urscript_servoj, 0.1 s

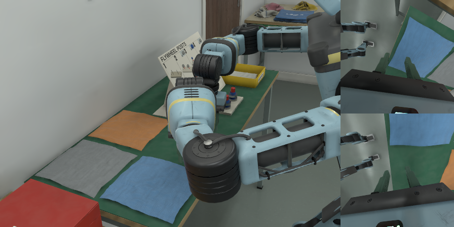R joints 103 20 -88 103 82 -91 -9, 441 -41 144, 1 -1 -100, 100 2 1, 43. L joints 99 38 -82 111 -99 94 -17, 445 148 144, 1 0 -100, 100 1 1, 43. Torso joints 455. Base. Camera 216 954 721, 29 -84 -46, -95 -31 -4
servoj([1.8025, 0.3528, -1.5389, 1.7900, 1.4397, -1.5930, -0.1607]) # right
rq_move(155) # right
servoj([1.7197, 0.6578, -1.4350, 1.9425, -1.7302, 1.6337, -0.2916]) # left
rq_move(155) # left
set_torso([0.455])
set_base([0.000, 0.000, 0.0000])

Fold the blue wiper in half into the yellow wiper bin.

servoj([1.8022, 0.3539, -1.5389, 1.7894, 1.4398, -1.5925, -0.1624]) # right
servoj([1.7198, 0.6561, -1.4353, 1.9406, -1.7303, 1.6339, -0.2918]) # left
set_base([0.011, 0.024, -0.0176])
